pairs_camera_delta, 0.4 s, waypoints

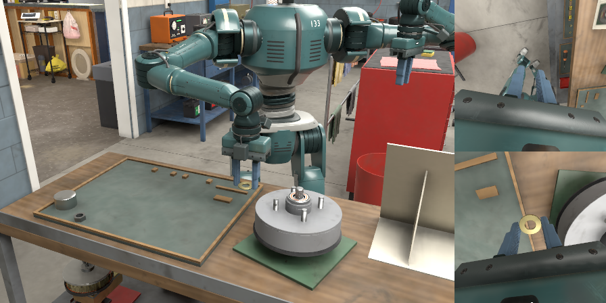R 46 76 1035, 1 92 39, 91 15 -38, 38. L 509 -208 1202, 0 92 39, -73 26 -63, 22. Base. Camera 1444, 0 -92 -39

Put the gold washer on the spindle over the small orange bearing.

R: position x=+78 y=-27 z=-101 rotation rx=+0.1 ry=-2.0 rz=-0.9 grip=-38 | base forward=+0 left=+0 turn_left=+0.0
